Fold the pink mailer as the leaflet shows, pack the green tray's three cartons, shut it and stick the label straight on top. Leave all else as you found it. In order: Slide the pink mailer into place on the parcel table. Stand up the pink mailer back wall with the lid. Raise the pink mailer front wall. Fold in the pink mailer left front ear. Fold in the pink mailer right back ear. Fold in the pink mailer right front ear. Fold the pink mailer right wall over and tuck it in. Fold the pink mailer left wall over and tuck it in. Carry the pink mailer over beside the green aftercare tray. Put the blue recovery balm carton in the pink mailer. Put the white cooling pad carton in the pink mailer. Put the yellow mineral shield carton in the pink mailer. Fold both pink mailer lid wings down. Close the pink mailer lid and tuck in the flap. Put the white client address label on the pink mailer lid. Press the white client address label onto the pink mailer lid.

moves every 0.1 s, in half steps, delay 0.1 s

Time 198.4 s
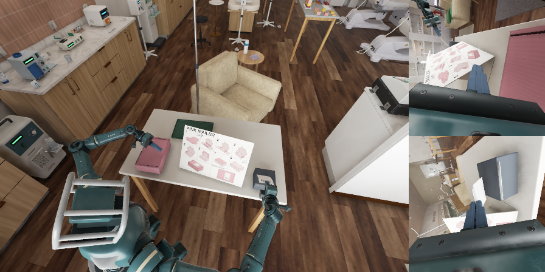C550 R580730360519545587490589456000e526702251 L432736414580547463458588520000e320716404

R425494487494516503500
R429500487494514503500
R425500487494516503500
R413498485494518503500e491504473
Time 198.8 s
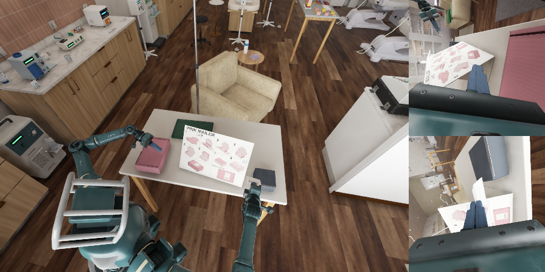C550 R562728357528550582483586453000e520690243 L432736414580547463458588520000e320716404

R407498482491520505500e501522478
R402496482491522505500e507526493
R393496483492524503500e511518509
R387496482492524503500e509494527
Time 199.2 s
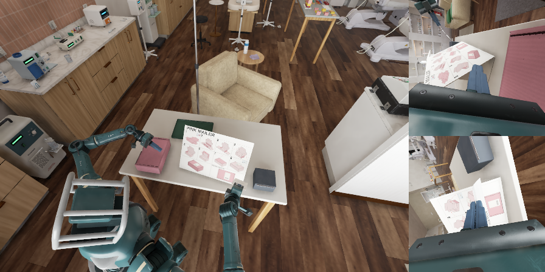C550 R541727354537556574473583450000e520693238 L432735414580547463458588520000e320716404

R403498484491520505500e502472534
R445500491
R484502498
hold
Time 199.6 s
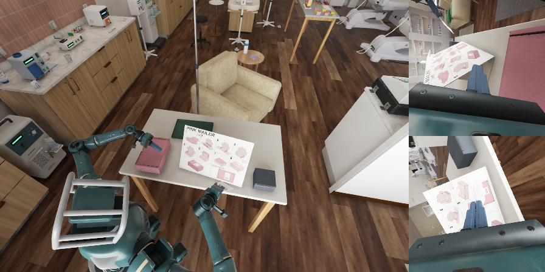C550 R522727350546561565465579450000e521691244 L432736414580547463458588520000e320716404

R502500500
hold
B499502499
R500500500 B498504498
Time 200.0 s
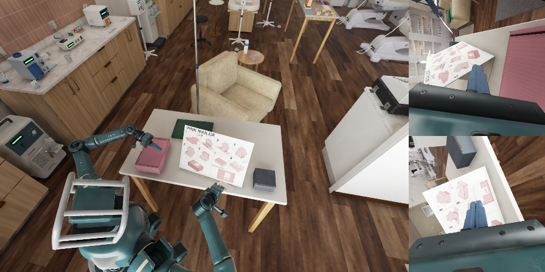C550 R522727350545561565465579450000e521690243 L432735414580547463458588520000e320716404

B496507498
B495510497
B493513496
B492516494
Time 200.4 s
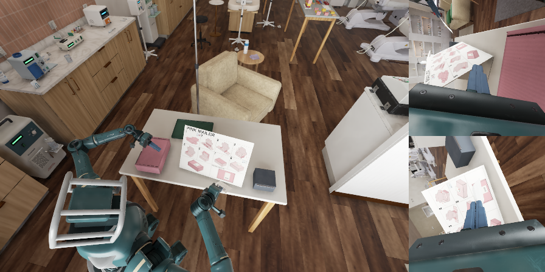C550 R519727350545561565464579450000e517690243 L430735415580547462458588520000e317716405

B491519494
B490521493
B488523492
B487525491
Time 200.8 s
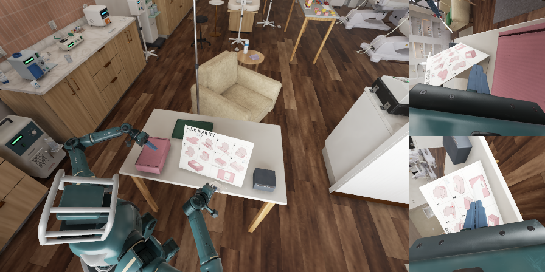C550 R512727350547561564463579451000e507690243 L423736416579547461458588521000e311716408

B487527491
B486529490
B484531489
B483533489
